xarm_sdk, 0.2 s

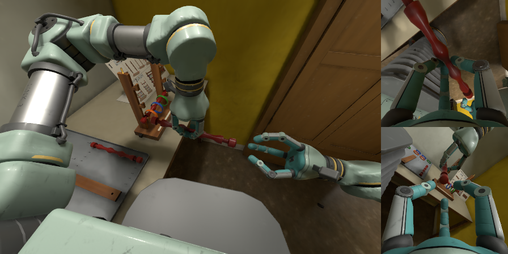R 340 -118 233, 14 99 0, 96 -14 25, 42, tips 0 -29 147, 25 14 146, -25 14 146. L 355 68 236, -1 0 -100, 99 -14 -1, 7, tips 0 22 146, 7 -3 146, -5 -3 146. Base. Head 12 48. Camera 105 11 551, 65 14 -75, 21 -98 -1
right.set_servo_cartesian([340.4, -118.0, 233.3, 89.6, -75.3, 172.3])
right.set_gripper_position(250)
right.move_thumb(0.0, -29.2, 146.9)
right.move_index(25.0, 14.1, 146.4)
right.move_middle(-25.0, 14.2, 146.4)
left.set_servo_cartesian([355.1, 67.7, 236.0, -179.6, -0.1, 81.9])
left.set_gripper_position(42)
left.move_thumb(0.0, 22.0, 145.8)
left.move_index(6.6, -2.8, 146.0)
left.move_middle(-4.8, -2.5, 146.5)
base.move(0.0, 0.0, 0.0)
head.move(12.0, 48.0)

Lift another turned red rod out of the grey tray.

right.set_servo_cartesian([336.8, -114.3, 234.9, 89.9, -75.1, 172.0])
right.set_gripper_position(247)
right.move_index(25.1, 14.1, 146.4)
right.move_middle(-25.1, 14.2, 146.3)
left.set_servo_cartesian([351.5, 71.6, 237.5, -179.9, 0.1, 81.9])
left.set_gripper_position(0)
left.move_thumb(0.0, 13.8, 142.5)
left.move_index(-3.9, 2.3, 139.5)
left.move_middle(6.1, 3.7, 138.7)
head.move(11.9, 48.0)
